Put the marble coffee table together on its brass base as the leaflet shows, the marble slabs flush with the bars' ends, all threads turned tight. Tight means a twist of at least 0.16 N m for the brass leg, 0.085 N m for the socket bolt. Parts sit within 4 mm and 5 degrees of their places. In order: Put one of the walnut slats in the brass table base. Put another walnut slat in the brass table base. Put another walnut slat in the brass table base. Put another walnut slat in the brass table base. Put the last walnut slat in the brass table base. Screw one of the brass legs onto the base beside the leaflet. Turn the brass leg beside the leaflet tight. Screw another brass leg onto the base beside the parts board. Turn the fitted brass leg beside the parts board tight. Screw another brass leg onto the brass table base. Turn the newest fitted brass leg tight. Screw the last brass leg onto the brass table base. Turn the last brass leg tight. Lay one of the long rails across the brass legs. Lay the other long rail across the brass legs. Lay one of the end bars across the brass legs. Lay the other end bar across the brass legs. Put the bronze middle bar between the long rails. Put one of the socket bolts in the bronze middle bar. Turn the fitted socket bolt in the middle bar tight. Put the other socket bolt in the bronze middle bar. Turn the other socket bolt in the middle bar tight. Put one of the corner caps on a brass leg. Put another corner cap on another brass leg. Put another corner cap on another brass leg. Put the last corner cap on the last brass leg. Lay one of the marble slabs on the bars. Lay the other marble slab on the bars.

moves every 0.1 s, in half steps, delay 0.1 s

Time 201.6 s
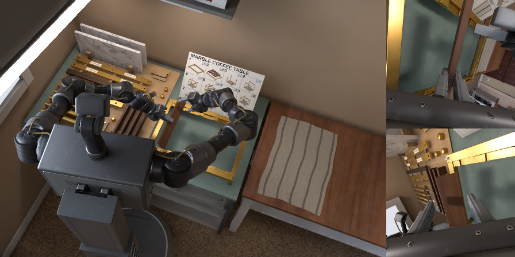C561 R510918515434571525567570475066e571839442 L495923494571570490566429476011e388853489

R479522506500502500500 L498500499
R469532511
R467536513498502499500
R470532510
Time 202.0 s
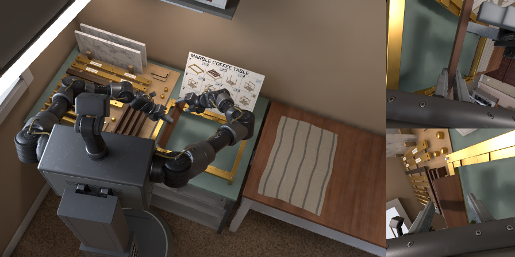C561 R505924517434571525566570474066e567843446 L495923494571570491566429476011e388853489

R479522506
R491510503
hold
hold
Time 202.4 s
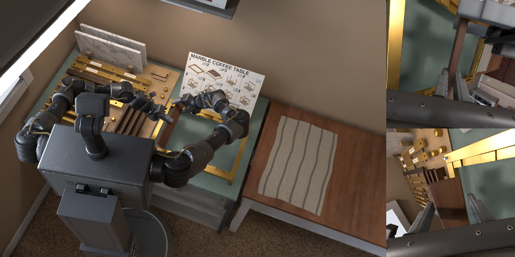C561 R502927518435571525566570474066e564845447 L495923494571570490566429476011e388853489

R498500499500500500460
R498500499500500500460
R498500499500500500460
R500500500500500500460
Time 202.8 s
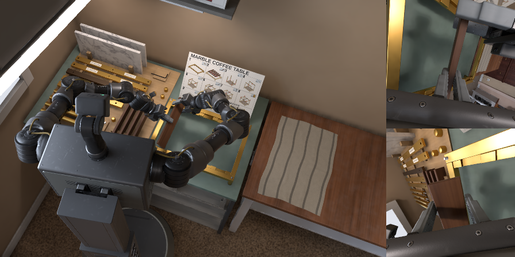C561 R502927518435571525566570474050e564845447 L495923494571570490566429476011e388853489

R500498500500500500490
R500498500500500500490
R500500500500500500490
hold
hold
hold
R500498500
hold
hold
L500500500500500500519
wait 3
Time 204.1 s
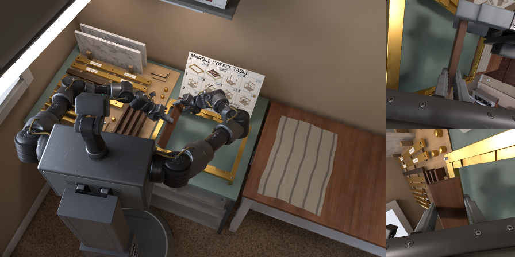C561 R502927518435571525566570474049e564845447 L495923494571570491566429476011e388853489

hold
hold
hold
hold
R511506497 L489490501
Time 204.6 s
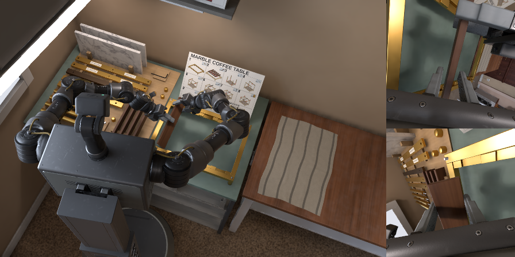C561 R502927518435571525566570474049e564845447 L495923494571570491566429476030e388853489

R531520493499500497500 L474474502
R561528485497500491500 L453472510504500508496e461466519
R587524475493500481500e520476489 L435486520509500519500e468452522
R608516469491500476500e526464489 L427508526511500531500e488448519
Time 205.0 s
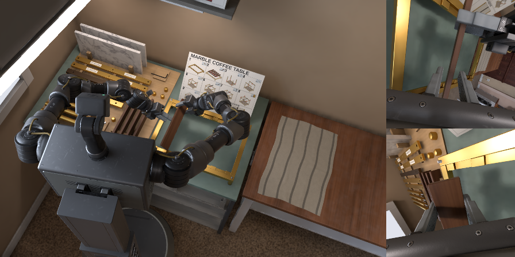C561 R510931516438574524569567473049e567844445 L488919495569572492569432474030e382848492

R613514466489500474500e524462491 L432526529513500538500
R616516465490500472500 L434538530516500543500
R613514468490500472500 L438538531516500543500
R615514467490500472500 L436536532516500543500
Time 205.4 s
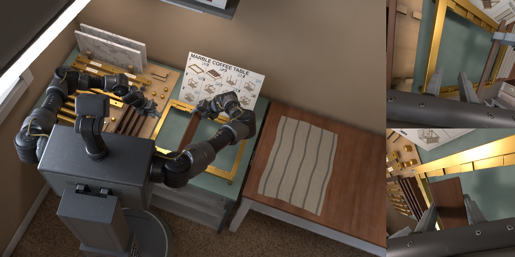C561 R533934509453586519580551470049e571837443 L475925501548588500583454469029e385840494

R613512466490500472500 L434536532516500543500
R611512465490500472500 L436536530516498543500
R616512465490500470500 L436538530516498543500
R615514467490500472500 L446540525514500536500
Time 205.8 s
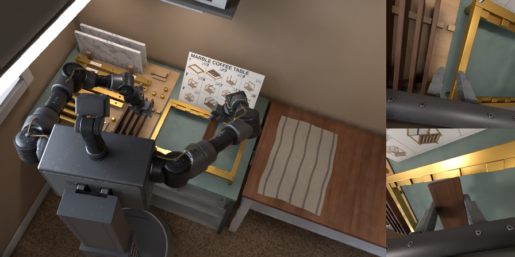C561 R553937503468594514588535467049e573834442 L463931507525597509592480466026e392837494

R613516468490500472500 L464546516509500524500
R592526472491500476500 L481540507505500512500
R555540484495500484500 L493524502503500505500
R521540492
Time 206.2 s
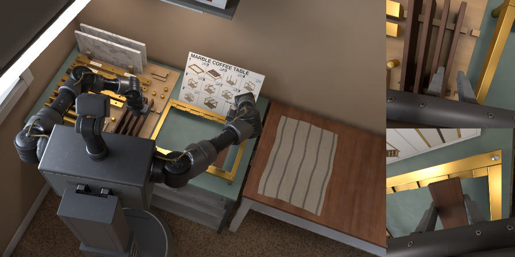C561 R576940497486599508593516466049e573834441 L455940511507599516594499465026e399839491

R505522497
hold
R498498499
hold
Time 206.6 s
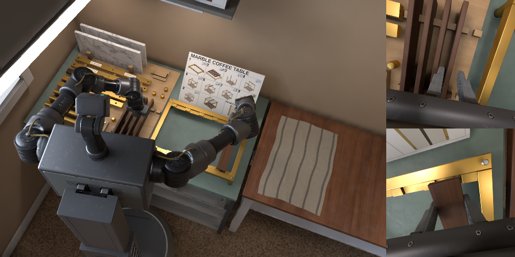C561 R579946496489599507593513466049e572838443 L455941511506598517594500465026e400840491

R498500499 L500502500
R500506500 L500518500
R500510500 L500536500
R500512500 L501552498
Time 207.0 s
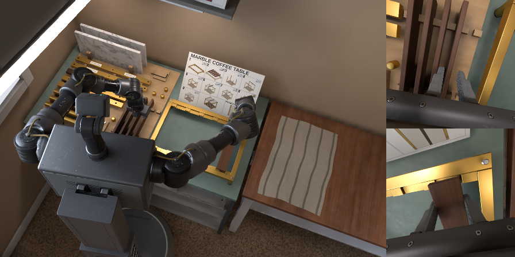C561 R579946496489599507593513466049e571838443 L455942511506598517594500465026e400841490

R501510498 L500560500
R499508496 L499554497
R497502495 L500536500500500500474
R497502495 L500518500
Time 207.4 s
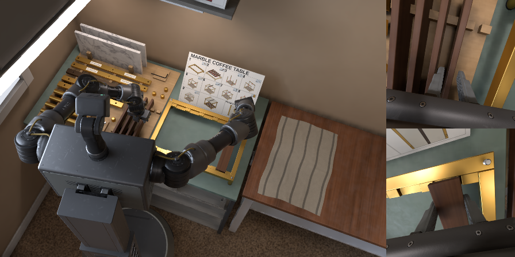C561 R579948495489599507593513466049e570840443 L455953511506599516594500465026e403849487

R499506497497500501500
R499510497495500503500
R498510499
R501506498
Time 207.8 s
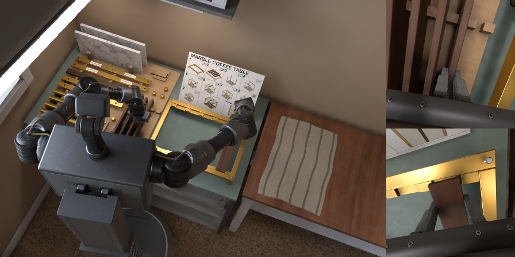C561 R579950495488599506593513465049e569841444 L455955511506599516594500465012e403850486

R505502497498500499500
R505502497495500494500
R502506501493500487500
R502508501495500484500
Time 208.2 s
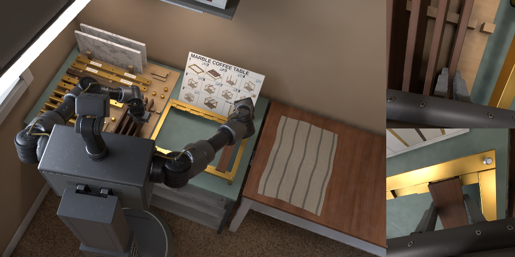C561 R579951495489599504593512465049e567842445 L455955511506599516594500465011e403850486

R500508500494500486500
R499504497497500491500 L500500500
hold
R500500500
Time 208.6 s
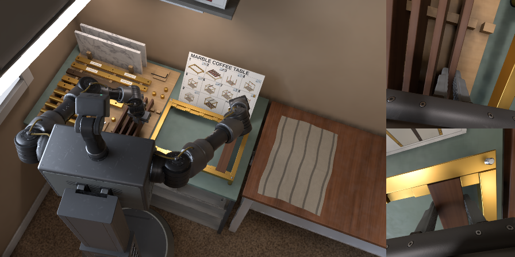C561 R579953495499600501594501465049e565843448 L455955511506599516594500465011e403850486

hold
R500500500500500500500
hold
R500500500500500500513 L500488500
L500464500
